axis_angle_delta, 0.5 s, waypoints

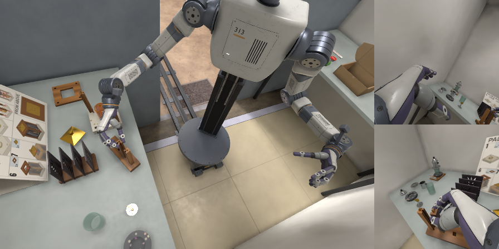R 560 -316 161, 27 71 -64, 93 -36 -1, 13, tips 15 34 124, 22 61 126, 4 62 125, -13 55 122, -28 57 110. L 384 360 256, 43 -88 -19, -85 -34 -40, 96, tips 15 12 123, 21 -106 124, 4 -106 125, -13 -107 122, -28 -104 102. Base. Camera 783 -21 855, -52 -10 -85, -38 92 12

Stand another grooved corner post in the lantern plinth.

right position: -0.2 -1.6 3.3; rotation: 0.40 -0.17 -0.90 1.1; gripper: 0.0; thumb: 0.1 1.6 -0.6; index: -0.1 -1.1 -0.4; middle: 0.0 -0.7 -0.3; ring: 0.0 0.0 0.0; little: 0.0 0.0 0.0
left position: 0.0 0.0 0.0
base: 0.0 0.0 0.0
